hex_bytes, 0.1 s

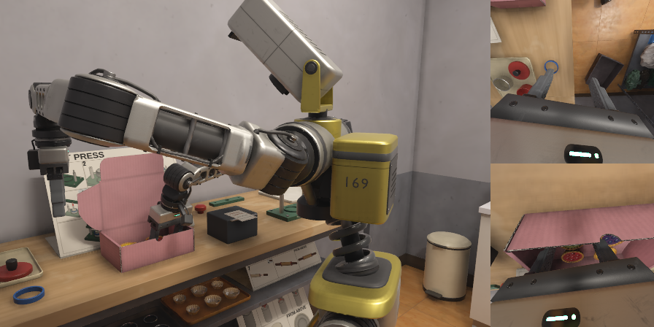R -227 404 1005, -26 94 22, -65 0 -76, 68. L -370 214 728, 0 100 0, 41 0 -91, 68. Base. Camera 434, 0 18 98, 100 0 0

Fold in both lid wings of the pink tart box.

7BA7FB73A80080080060E80080080080080080060A800800800
